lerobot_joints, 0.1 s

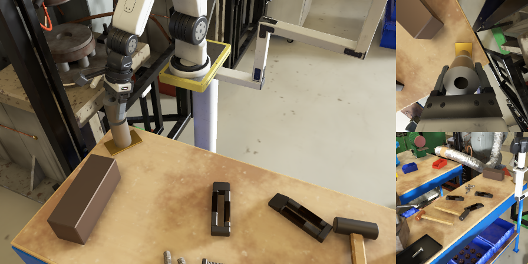R joints 11 -2 141 -12 23 -155, 427 -76 132, 30 -14 -94, -43 -90 0, 49. Camera 950 411 726, -64 -29 -71, -40 91 -2
{"j1.pos": 10.8, "j2.pos": -2.4, "j3.pos": 140.7, "j4.pos": -11.6, "j5.pos": 23.3, "j6.pos": -155.3, "grip.pos": 73}

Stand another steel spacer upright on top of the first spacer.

{"j1.pos": 10.7, "j2.pos": -1.3, "j3.pos": 141.4, "j4.pos": -12.7, "j5.pos": 21.5, "j6.pos": -154.2, "grip.pos": 58}
